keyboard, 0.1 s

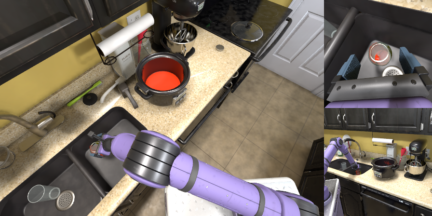R -350 830 221, -78 62 12, 16 0 99, 94. Camera 1708, 0 88 48, 100 0 0

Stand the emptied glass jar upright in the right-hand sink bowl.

> d6 r20 s1
